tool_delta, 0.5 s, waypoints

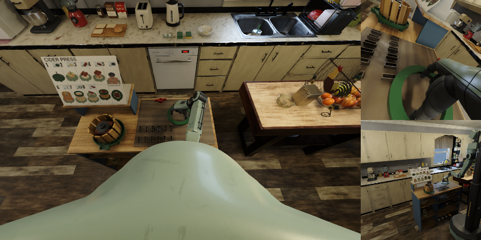R -4 856 527, -1 100 -9, -88 3 48, 53, tips 13 8 150, 29 121 148, 7 40 99, -19 123 145. Base. Camera 1743, 0 87 50, 100 0 0

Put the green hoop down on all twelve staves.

R590554466499500498545t503463490i505518494m500500499r494517494 B500500500
